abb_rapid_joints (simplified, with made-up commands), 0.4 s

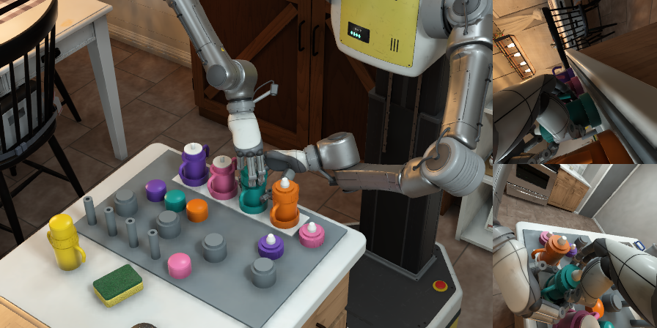R joints 102 50 -114 111 -121 25 -123, 546 -61 118, 0 0 -100, 68 73 0, 50, tips 13 17 134, 27 83 136, 7 83 135, -11 46 60. L joints 60 34 -108 109 -44 -54 38, 541 -62 54, 94 -12 -33, 12 99 0, 50, tips 13 -18 134, 25 -84 135, 6 -83 135, -12 -83 131. Torso joints 838. Base. Camera 1700 908 1366, -59 -51 -63, -63 77 -3
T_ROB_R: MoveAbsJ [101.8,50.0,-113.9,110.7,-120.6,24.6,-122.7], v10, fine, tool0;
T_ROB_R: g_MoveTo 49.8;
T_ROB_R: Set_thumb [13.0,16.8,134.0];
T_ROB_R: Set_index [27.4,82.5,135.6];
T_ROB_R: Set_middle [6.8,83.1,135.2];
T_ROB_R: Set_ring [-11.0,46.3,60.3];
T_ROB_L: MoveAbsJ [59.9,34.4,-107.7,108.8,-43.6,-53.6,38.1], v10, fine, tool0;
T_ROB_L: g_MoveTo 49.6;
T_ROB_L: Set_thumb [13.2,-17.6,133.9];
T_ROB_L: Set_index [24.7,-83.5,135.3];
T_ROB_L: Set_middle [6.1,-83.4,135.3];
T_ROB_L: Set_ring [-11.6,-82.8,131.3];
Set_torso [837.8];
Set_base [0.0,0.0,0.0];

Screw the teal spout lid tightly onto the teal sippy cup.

T_ROB_R: MoveAbsJ [92.6,45.5,-97.4,116.6,-131.3,66.0,-81.9], v200, fine, tool0;
T_ROB_R: g_MoveTo 48.6;
T_ROB_R: Set_thumb [13.4,22.2,133.5];
T_ROB_R: Set_index [26.2,81.3,135.3];
T_ROB_R: Set_middle [5.8,81.7,134.9];
T_ROB_R: Set_ring [-11.0,44.8,65.3];
T_ROB_L: MoveAbsJ [59.8,34.4,-107.6,108.7,-44.0,-53.6,38.3], v10, fine, tool0;
T_ROB_L: g_MoveTo 35.0;
T_ROB_L: Set_thumb [19.2,-72.6,110.9];
T_ROB_L: Set_index [22.2,-50.5,125.4];
T_ROB_L: Set_middle [5.7,-65.1,129.4];
T_ROB_L: Set_ring [-11.4,-75.0,129.6];
Set_base [0.2,-0.1,0.0];
